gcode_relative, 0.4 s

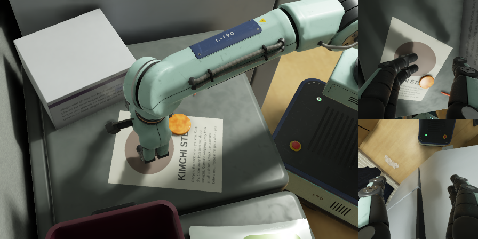R 490 -224 1153, 0 0 -100, 0 100 0, 152, tips 0 -92 177, 15 90 178, -15 90 178. L 480 750 950, 16 -11 -98, 79 -58 19, 86, tips 0 98 174, 15 -10 178, -15 -10 178. Camera 213 1144 1810, 23 -48 -85, -86 -50 5

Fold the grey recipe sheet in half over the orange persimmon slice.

T1 G91 G1 X-0.1 Y-0.2 Z0.0
T2 G91 G1 X-21.5 Y-7.3 Z0.0 A1.1 B2.2 C8.5 S96.8
T2 M100 (thumb) 0.0 -36.2 3.3
T2 M100 (index) 0.0 -49.4 0.3
T2 M100 (middle) 0.0 -49.6 0.4
